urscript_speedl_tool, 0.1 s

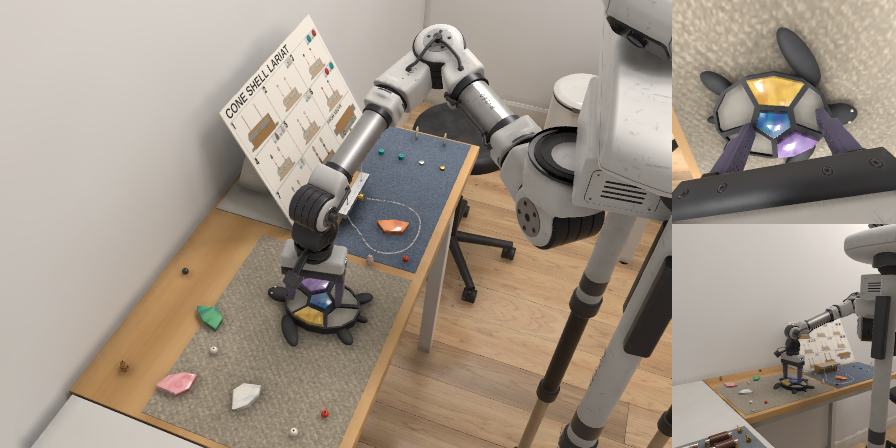R -36 1008 835, 0 100 0, -98 0 18, 78. Base. Camera 1040, 0 70 71, 100 0 0

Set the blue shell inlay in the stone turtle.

speedl(in_tool([0.043, 0.011, -0.059, 0.04, 0.00, -0.17]), a=5)
rq_move(74)
set_base([0.000, 0.000, 0.00])
